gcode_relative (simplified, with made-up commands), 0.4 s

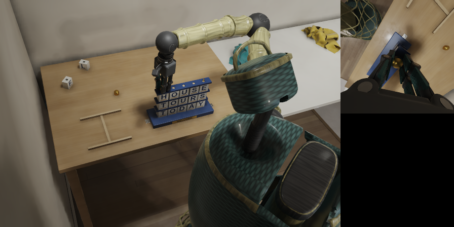R 530 -210 215, 1 1 -100, 98 -20 0, 24. Base. Camera -58 623 1178, 36 -56 -75, -80 -60 6

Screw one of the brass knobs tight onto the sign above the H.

G91 G1 X0.0 Y0.0 Z0.0 A-0.2 B0.6 C-43.4 S13.7
